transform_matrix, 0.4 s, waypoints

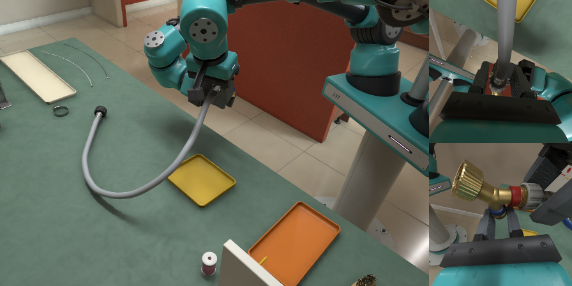R 685 -27 171, -45 89 -6, 83 44 33, 25. L 724 -2 215, -28 -14 -95, 59 -81 -5, 43. Camera 1038 581 617, -37 -67 -64, -90 43 6
right matrix: -0.324 0.833 -0.449 0.685 -0.096 0.443 0.892 -0.027 0.941 0.332 -0.063 0.171; gripper: 0.025
left matrix: 0.760 0.589 -0.275 0.724 0.574 -0.807 -0.140 -0.002 -0.305 -0.051 -0.951 0.215; gripper: 0.043

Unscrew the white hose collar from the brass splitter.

right matrix: -0.326 0.832 -0.449 0.685 -0.096 0.444 0.891 -0.026 0.941 0.334 -0.064 0.171; gripper: 0.000
left matrix: 0.849 0.527 0.043 0.725 0.467 -0.710 -0.527 -0.001 -0.248 0.467 -0.849 0.216; gripper: 0.045
